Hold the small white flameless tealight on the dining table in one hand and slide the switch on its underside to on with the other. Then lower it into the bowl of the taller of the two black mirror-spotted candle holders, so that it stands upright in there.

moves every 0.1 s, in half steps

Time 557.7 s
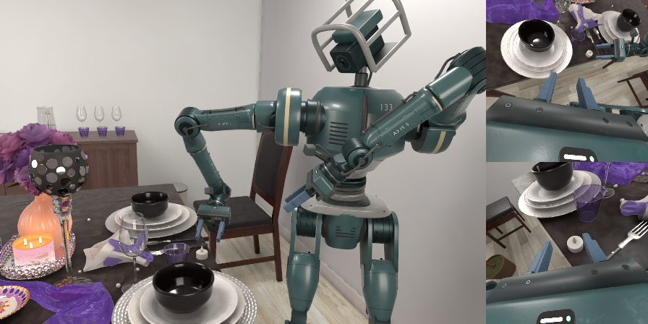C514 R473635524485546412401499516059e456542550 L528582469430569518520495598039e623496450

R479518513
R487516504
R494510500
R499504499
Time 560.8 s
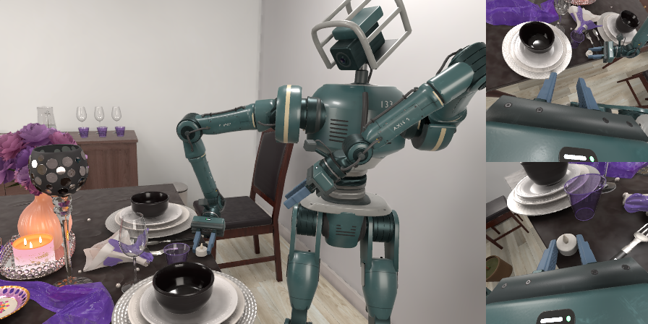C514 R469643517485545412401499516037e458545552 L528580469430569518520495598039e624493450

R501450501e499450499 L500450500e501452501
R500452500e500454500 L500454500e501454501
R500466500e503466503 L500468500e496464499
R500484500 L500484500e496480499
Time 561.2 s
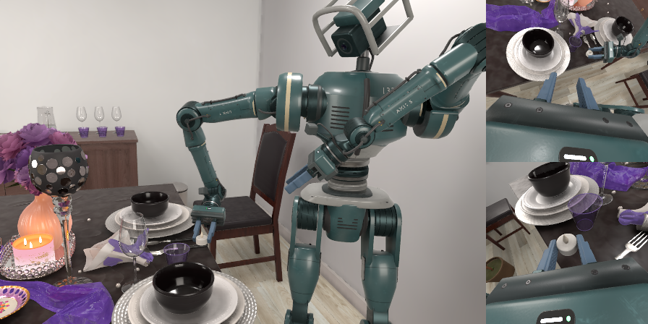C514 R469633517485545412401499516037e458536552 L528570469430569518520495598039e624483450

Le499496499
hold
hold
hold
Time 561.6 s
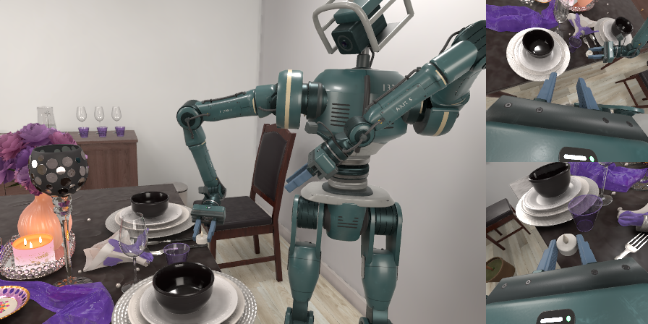C514 R469632517485545412401499516037e458536552 L528569469430569518520495598039e624483450

R506488489500498494500 L494504500
R511476475501498487500 L490508499501502501500
R521458456503496477500 L487514499500502503500
R528446443504492470500 L483516497500502503500
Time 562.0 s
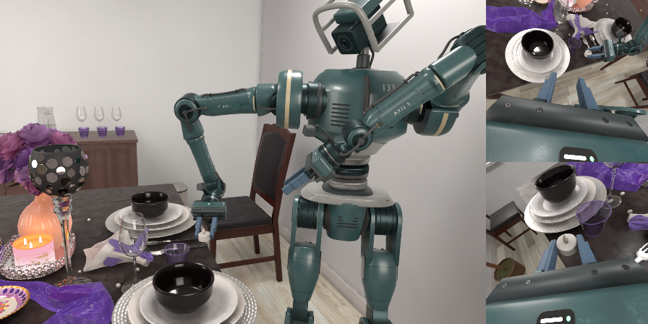C514 R472626511493548412402511514037e457530550 L526571469429568519521495598039e623485449

R532438434504490467500 L476522499500504503500
R535436431504492465500 L470526499501504504500
R537438426504492465500 L466530497500504506500
R538440425506490463500 L463532497500504506500
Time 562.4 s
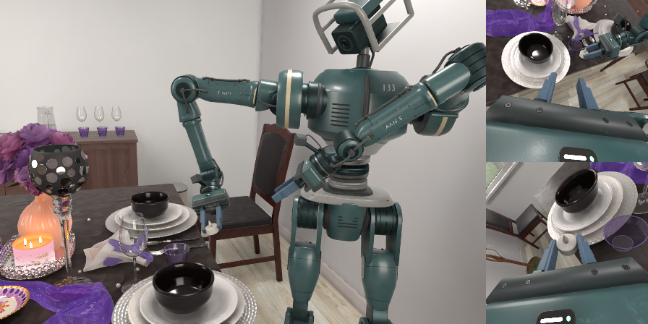C514 R480613496510550414407535509037e455514544 L520577468428566521524496597039e619494446

R541444422506490463500 L463534497501504504500
R540448421504492465500 L465534496501504504500e480562492
R540454421503492466500 L463534497500504506500e483562494
R537458426503492469500 L462534499500504506500e484568496
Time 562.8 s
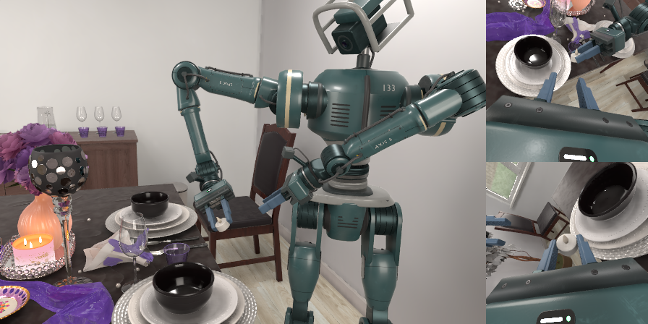C514 R487603482526548417416554505037e456505542 L513583468426563524527496596039e616508444

R527468445503494475500 L465534496500504506500e484568499
R517476463504498479500 L469530494500504506500e489562500
R508488480511512466500 L475528497e487556504
R504496493520526449500 L477526497500502503500e489550506
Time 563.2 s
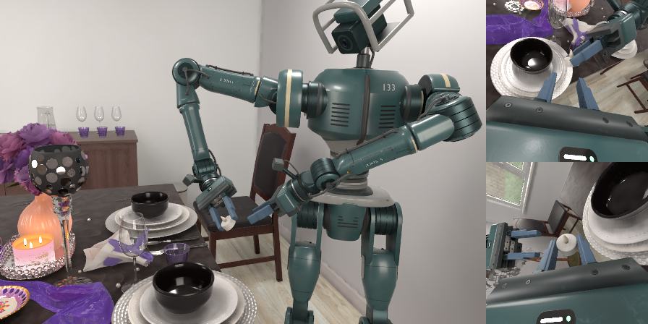C514 R492598473536546418433573511037e456503541 L506590467425561526530496595039e613521444

R500500500530540431500 L482526496e494544506
R499502501535546419500 L484524496e490540507
R500500500540550412500 L484522496500502500500e492534508
R500500500537548415500 L486520497499502501500
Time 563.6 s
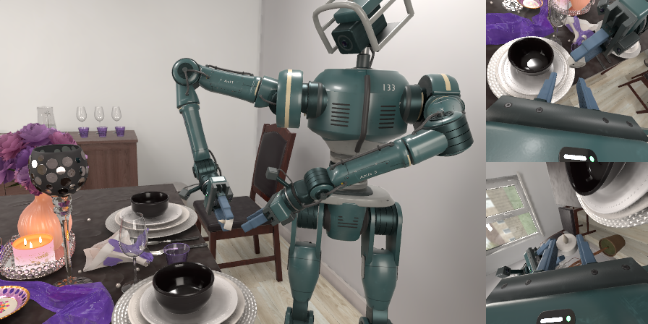C514 R492598473535546418491589545037e456503540 L502595466425560527531496595039e612530446

R500500500530538431500 L487518499
R500500500521526450500 L490516499501500501500
R500500500513516473500 L494512497
R500500500507508487500 L497508497
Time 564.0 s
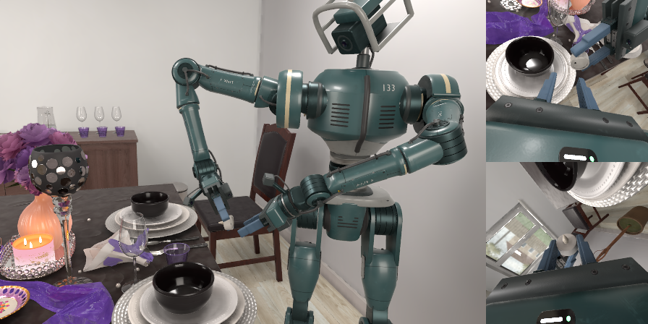C514 R492598473535545418526579555037e456503539 L500598466424559528532496595039e611535447

L497502497499500501500
hold
hold
hold
L487504501504500499500
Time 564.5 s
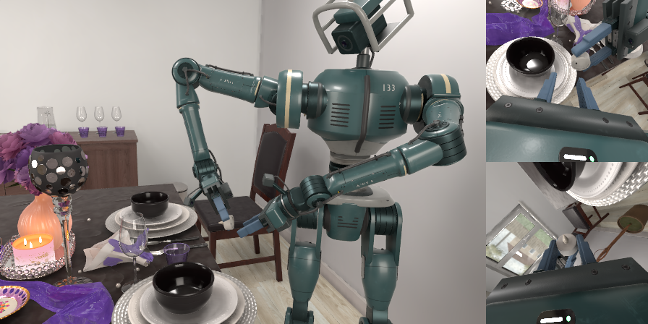C514 R492598473536546418527579556037e456503539 L500598466424559527532497595039e611536447

L473510501508498497500
L465512501511498497500
L466508500
L473506501504500499500
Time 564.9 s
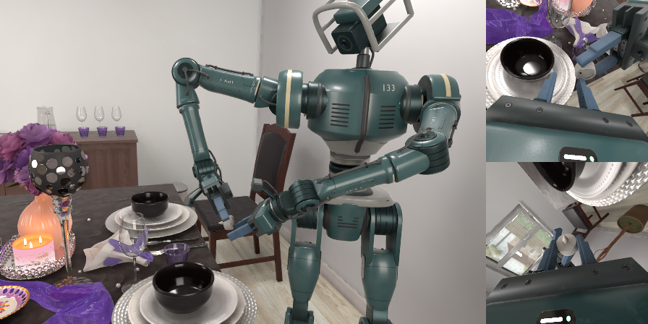C514 R492598473536546418527579556037e456503539 L493600466425559530531490595039e606542452

L482502501
L489496503
L490488501
L492482500
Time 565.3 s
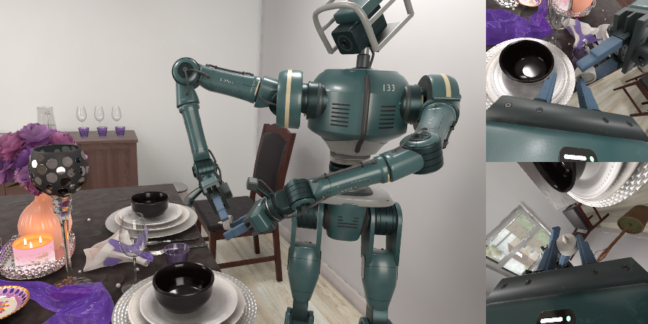C514 R491598473535546418527579556037e456503539 L492600466426559531531489594039e603543454

L492480500
L490476501
L490472501
L490474501
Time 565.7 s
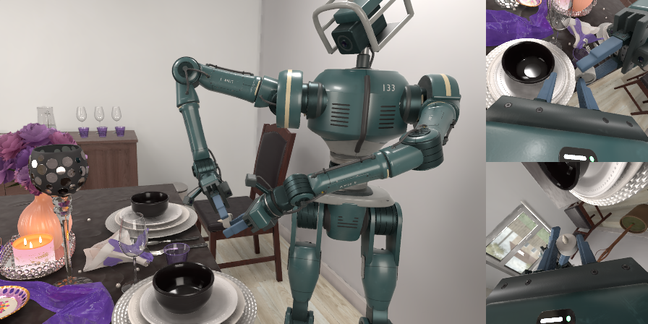C514 R491596472535544417527580554037e456502539 L491598465427561531531490594039e603540453

L489476503
hold
hold
hold
L489476503
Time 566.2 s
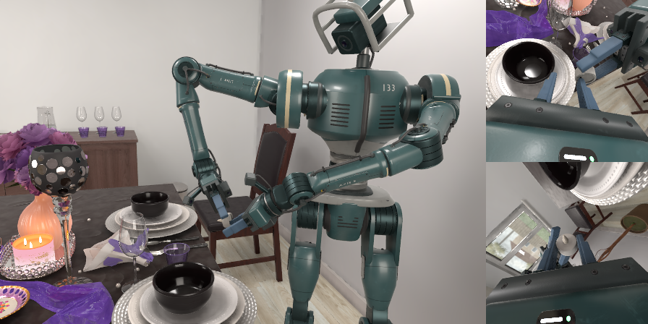C514 R491596472535543417528580553037e456502539 L491598465427561530532491594039e602539453

L486472503
hold
hold
hold
L484472504
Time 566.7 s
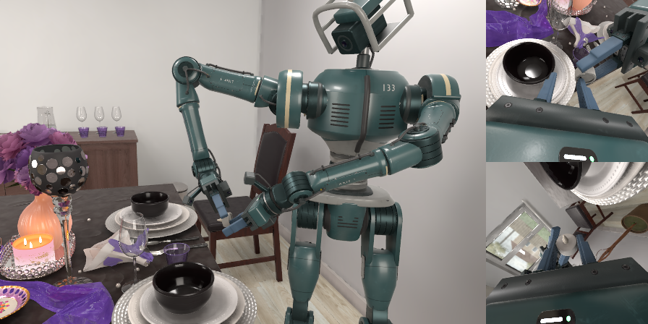C514 R491596472535542416528580553037e456502539 L491597465428562530532491594039e602539454

L483470506
L480470506
L479468507
hold
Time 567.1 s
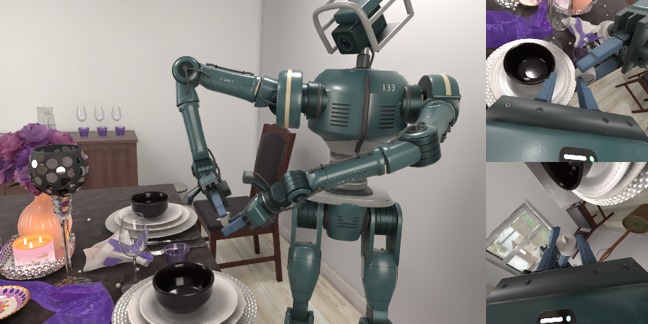C514 R490595472534542416528581552037e456502539 L490597465428563530532491594039e601538454

R511520506
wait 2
R513522504510496501497 L482470507
L482468507
L480466506
L479464507
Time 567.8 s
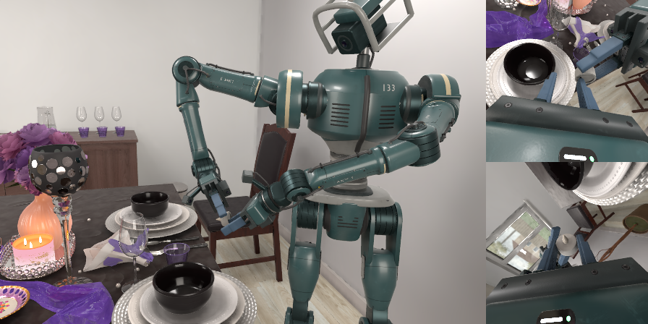C514 R490595472534542416528581552037e456502539 L490597465428563530532492594039e601538454

L479462507
L479462507
hold
hold
R514524506510496501497 L479462507
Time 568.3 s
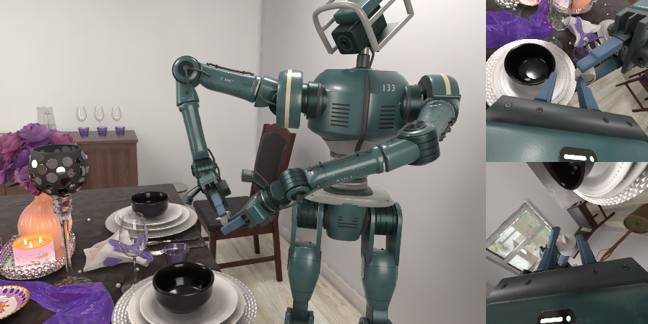C514 R490595472534541416528581551037e456501539 L490596465429563530533492594039e600537454

L477460508
R516526507 L477458508
L477458508
R516528507 L476456507
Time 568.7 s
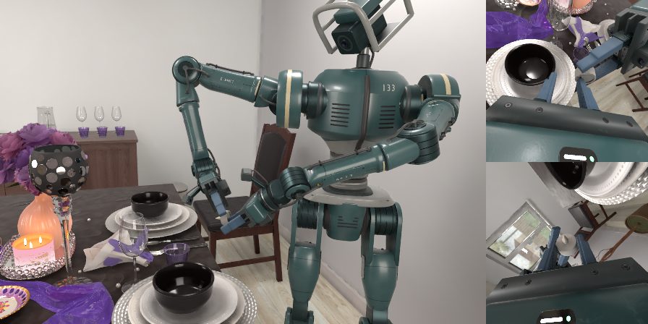C514 R490594472534540415529582550037e456501539 L490596465429564530533492594039e600537454

L476456507510494513500
hold
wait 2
R516532507
R517534508
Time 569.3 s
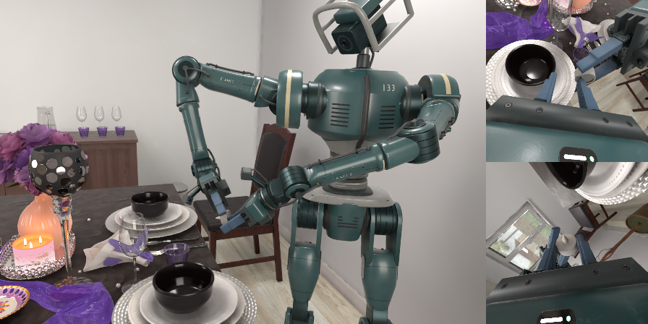C514 R490594472534540415529582550037e456501539 L490595465429564530533492594039e600536454

R517536508
R517538508
R517538508
hold
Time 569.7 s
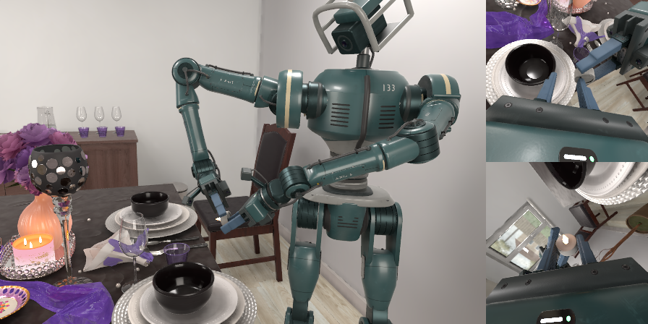C514 R490595472534539414529582549037e456503539 L490595465429564530533493594039e600536454

R517536508
hold
hold
hold
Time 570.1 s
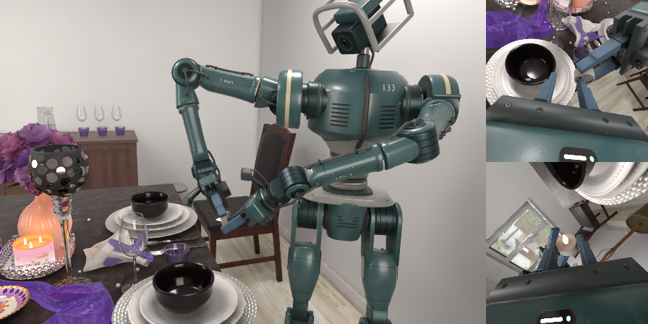C514 R490595472534539414529582549037e456503539 L490595465429564530533493594039e600536454

R517536508
hold
R517538508
hold
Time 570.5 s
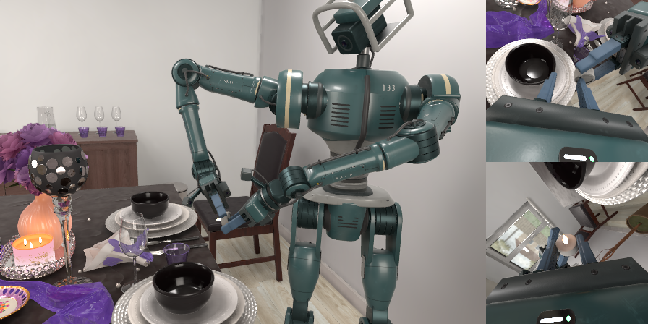C514 R490595472534539414529582549037e456503540 L490596465430565530533493594039e600536454

R517538511 L475454508
hold
hold
R517538508
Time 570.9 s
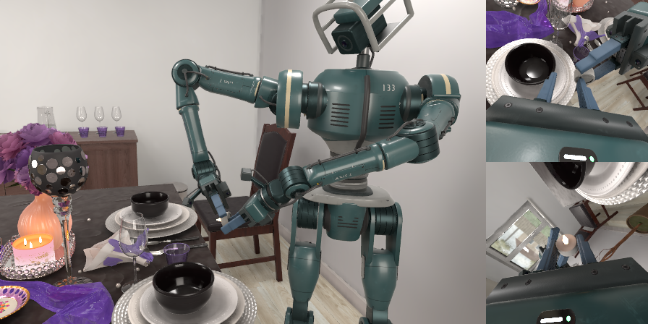C514 R490595472534538414529582549037e456504540 L490596465430565530533493594039e600536454

hold
hold
hold
hold
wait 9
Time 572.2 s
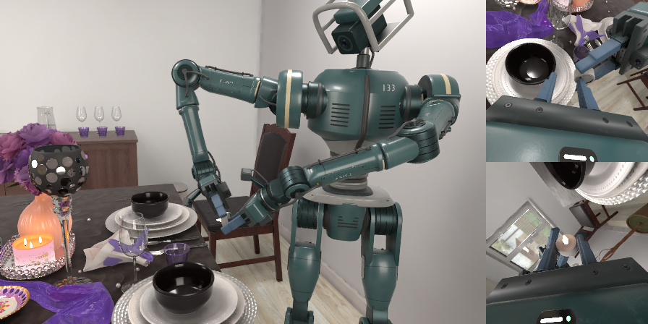C514 R490596472534538414530582549037e456504540 L490596465430565529533493594039e600536454

hold
hold
hold
hold
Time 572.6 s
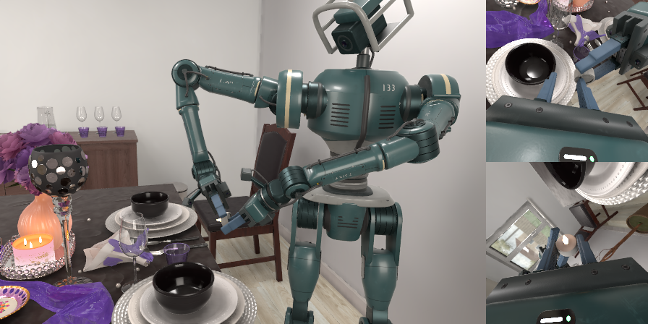C514 R490596472534538414530582549037e456504540 L490596465430565529533493594039e600536454

hold
hold
hold
hold
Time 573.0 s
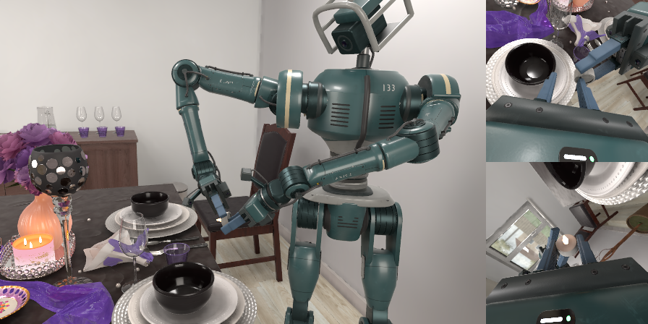C514 R490596472534538414530582549037e456504540 L490596465430565529533493594039e600536454

hold
hold
hold
hold
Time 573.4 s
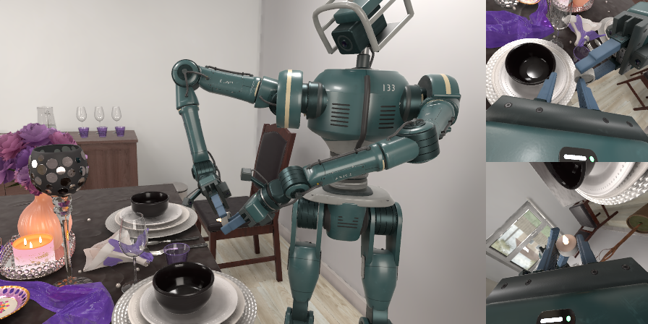C514 R490596472534538414530582549037e456504540 L490596465430565529533493594039e600536454

hold
hold
hold
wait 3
L480466508
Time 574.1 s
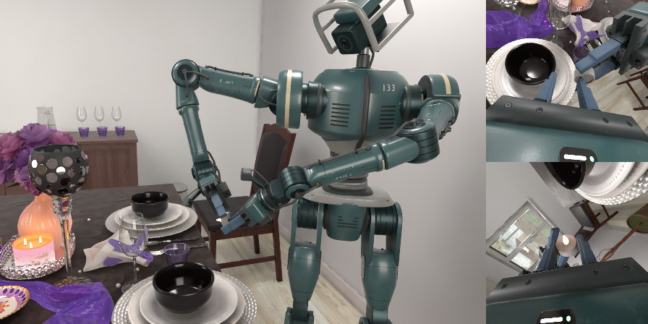C514 R490596472534538414530582549037e456504540 L490596465430565529533493594039e600536454

L487480510
L496496507
R513528507514496503506 L501506507
L504514504
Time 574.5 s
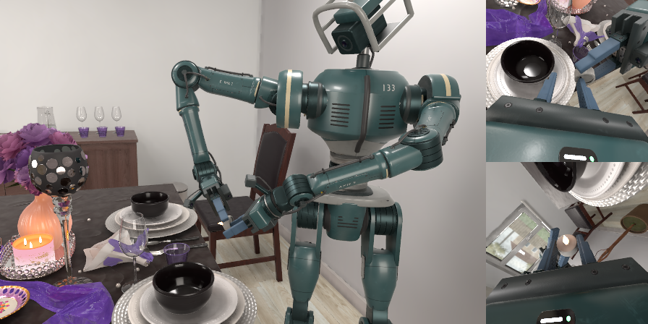C514 R491599473535543417528580553037e456505540 L492599466427562530532492594039e602540454

L510514501
L521508499e525504486
R503502500500500500506 L534498497
R500500500500500500500 L545476503
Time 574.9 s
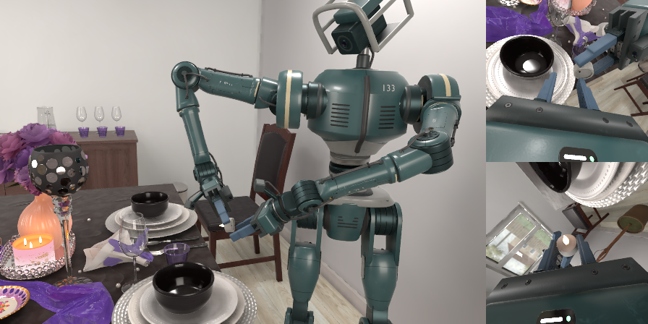C514 R492600473535545418527579555036e456505540 L497600466425559530531490595039e607541451

R500500500499498504500 L554454511
R500500500490486524500 L554442520
R500500500480474545500 L550442521
R499500501472464565500 L535454518
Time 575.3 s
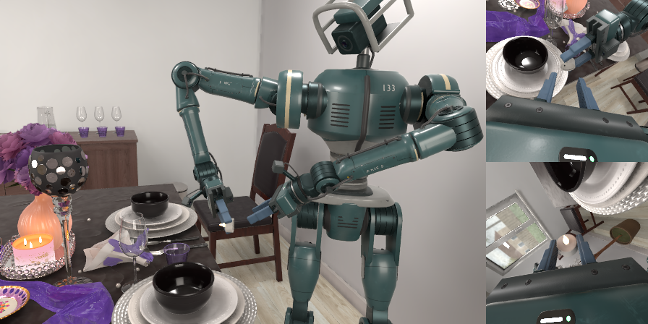C514 R492600473536546418509585552036e456505540 L506590469425559530530490595039e615526444

R500500500466458576500 L524468513
R501498499463454582500 L511482508
R500500500463454579500
R500500500468460572500
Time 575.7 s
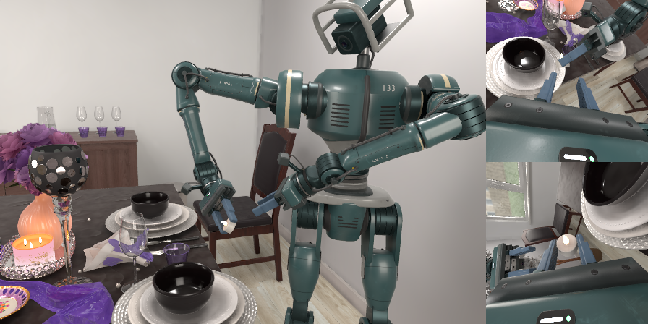C514 R492600473536545418447582523036e456506541 L509586471425559530531490595039e617520443

R499502501473468561500
R496508510484480541500
R489518523494494525500
R480530537497504523500
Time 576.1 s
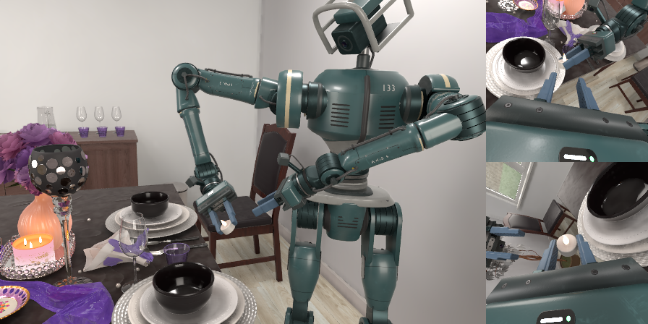C514 R491603476532547418421561504036e456506542 L509586471425559530531490595039e617520443

R476540550496508527500
R472546559494508531500
R470548564496508533500
R469550565497508534500
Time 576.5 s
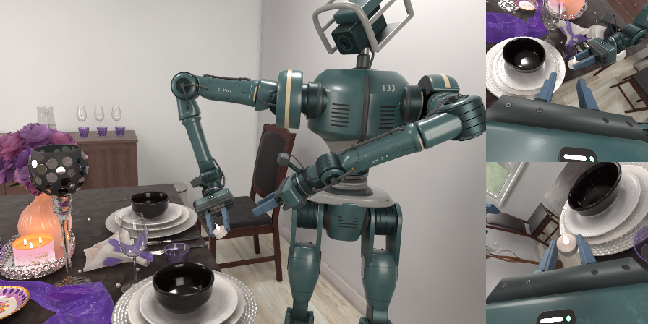C514 R485612488516550415409542507036e455512543 L509586471425559530531490595039e617520443

R469550562497508534500
R470550564496508535500
R470548564494508534500
R470548564494508534500
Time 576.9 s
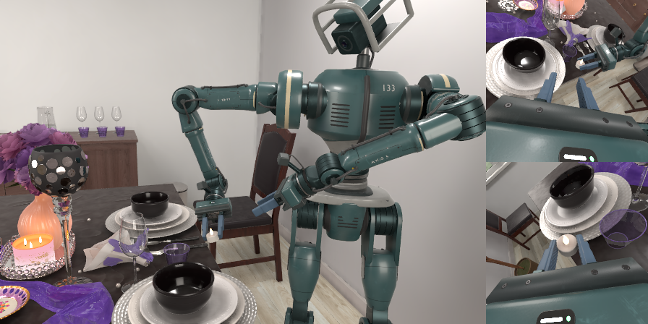C514 R479621500501549413403522511036e455523547 L509586471425559530531490595039e617520443

R468550564496508533500
R468558561497508528500
R468568558499506521500
R473570547499504513500
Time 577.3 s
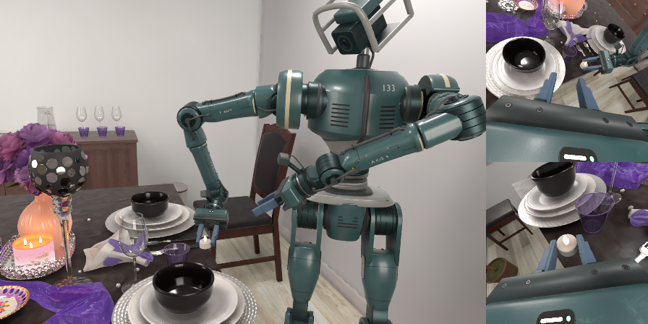C514 R472635514486545412401501516036e458537552 L509586471425559530531490595039e617520443

R479564535
R489550520
R494532508
R499518501
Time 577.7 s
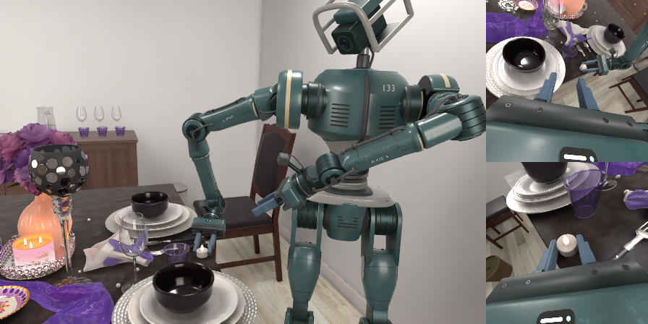C514 R469645518485545412401500517036e462546555 L509586471425559530531490595039e617520443

R499510499
hold
hold
hold
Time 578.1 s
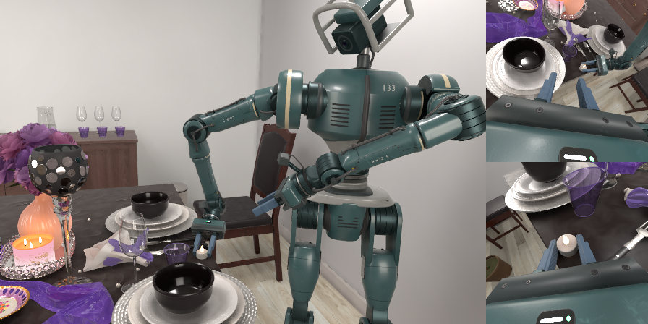C514 R469645518485545412401499517036e463547556 L509586471425559530531490595039e617520443

R500502500501500499514
hold
hold
hold
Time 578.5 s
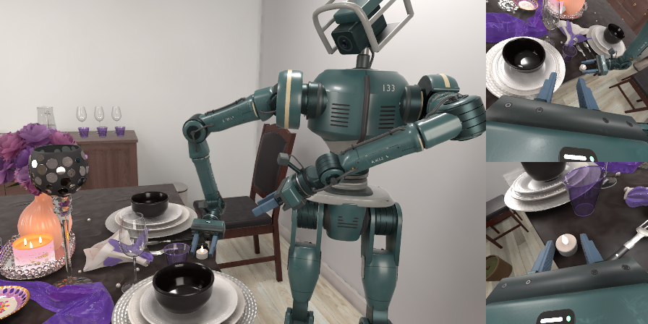C514 R469645518485546412401500517050e463547556 L509586471425559530531490595039e617520443

R501498499503500500500
R500496500510500499500
R499496501518500496500
R499494501528500494500
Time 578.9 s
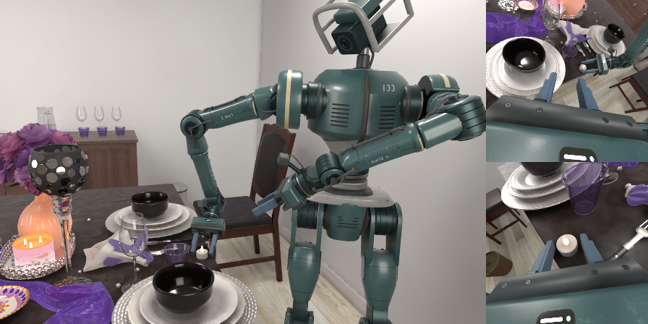C514 R469645518486554417401500517050e461544554 L509586471425559530531490595039e617520443

R500494500534500494500
R500496500537500494500
R500500500538500496500
R499500499540500494500
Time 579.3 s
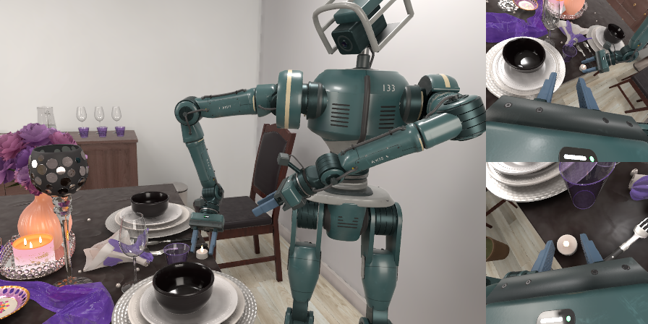C514 R469644518488574434401500517050e457532550 L509586471425559530531490595039e617520443

R499498499538500493500
R497498500540500494500
R499498501540500494500
R499496501540500494500
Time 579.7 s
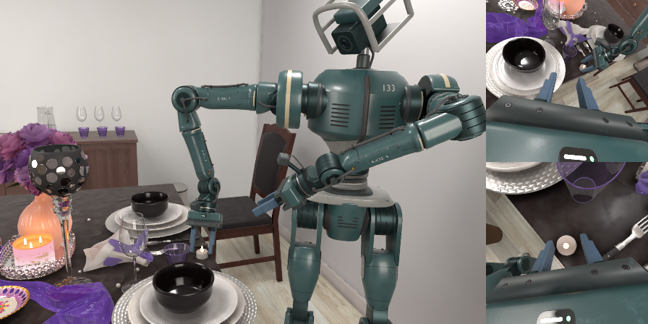C514 R469644518492589455401500517050e455522546 L509586471425559530531490595039e617520443

R497496503537500494500
R499496504531500494500
R500496503528500494500
R500498503525500497500
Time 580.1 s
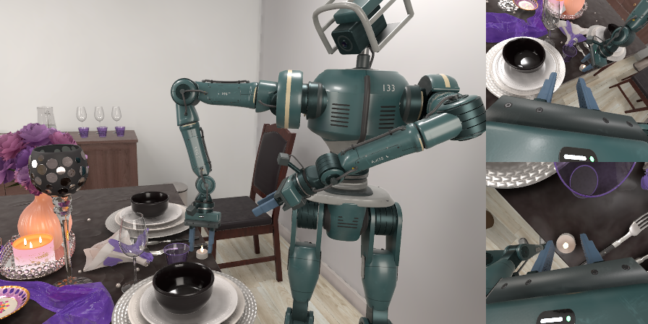C514 R469643518496598478401500517050e455517544 L509586471425559530531490595039e617520443

R501498501523500497500
R501498501517500497500
hold
R499500501504500499500
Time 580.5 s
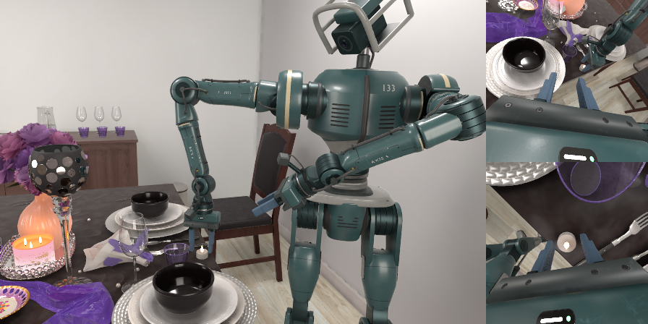C514 R469642518498599487401500516050e455516542 L509586471425559530531490595039e617520443

R499500501
hold
hold
R503504503
R506510506
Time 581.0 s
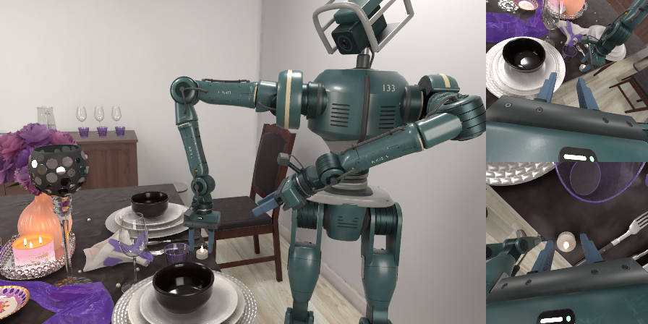C514 R469642518498599488401500516050e455516542 L509586471425559530531490595039e617520443

hold
R501506501
hold
R501502501500500500497
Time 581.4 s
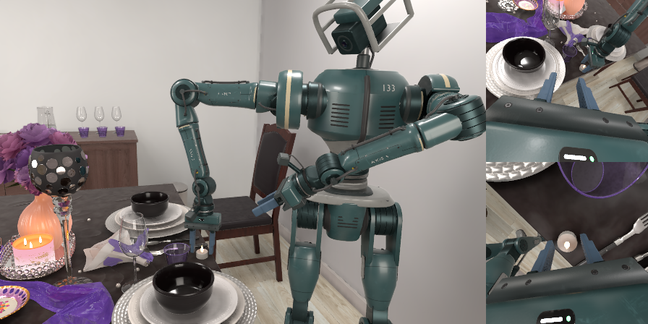C514 R470644519498599488401500516050e455518543 L509586471425559530531490595039e617520443

hold
R500500500500500500497
hold
R500500500500500500497
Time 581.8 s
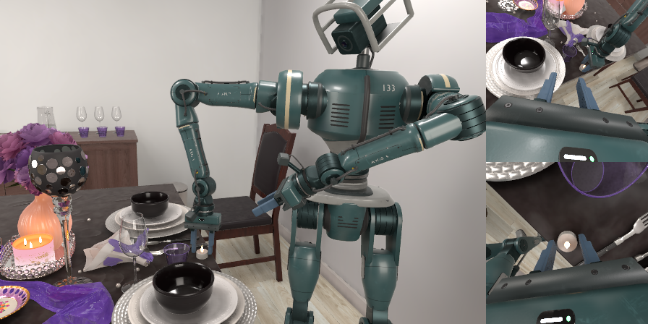C514 R470644519498599488401500516044e455518543 L509586471425559530531490595039e617520443

hold
R500500500500500500497
hold
R500500500500500500497
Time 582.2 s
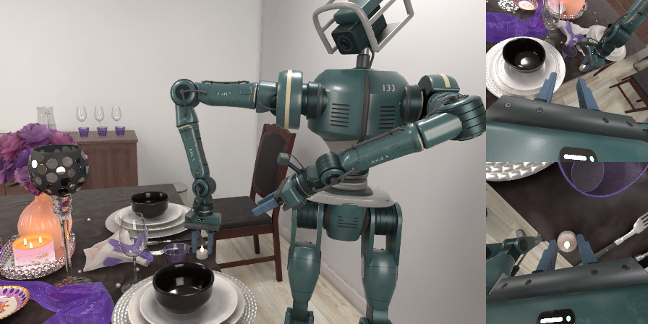C514 R470644519498599488401500516038e455518543 L509586471425559530531490595039e617520443

hold
hold
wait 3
R500480500
R499458499
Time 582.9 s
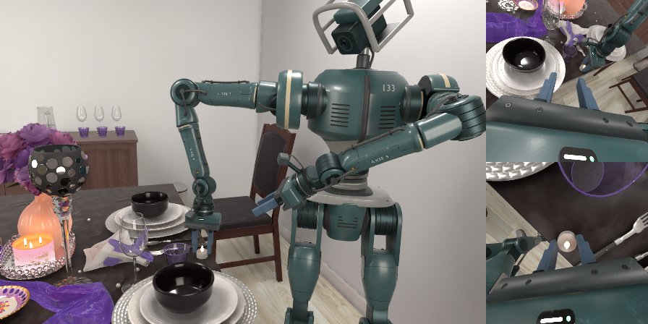C514 R470644519498599488401500517037e455517542 L509586471425559530531490595039e617520443

R492430494499504501500e504418465
R483412489499508501500e513400465
R465402479499514501500
R449406472497518503500
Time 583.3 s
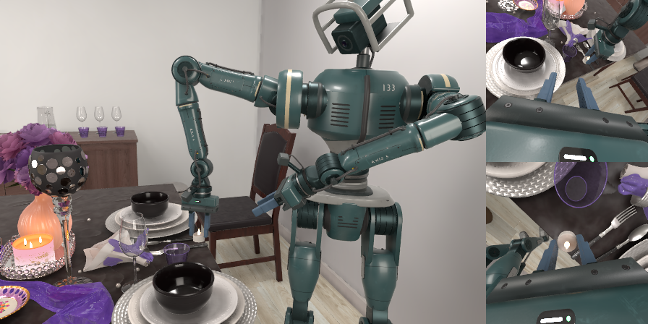C514 R466626516497599487402499522037e457498536 L509586471425559530531490595039e617520443

R441410469497520503500
R441410466496522501500
R441408463496524501500
R441410466497522503500
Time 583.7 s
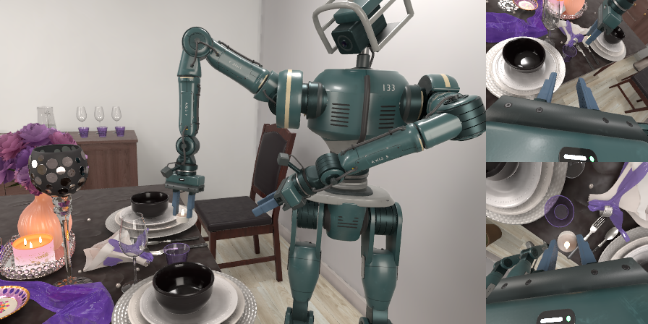C514 R454607510493599486407499537037e466479529 L509586471425559530531490595039e617520443

R441410466496522504500
R441412466496522504500
R439410468497522503500
R441410466497522503500
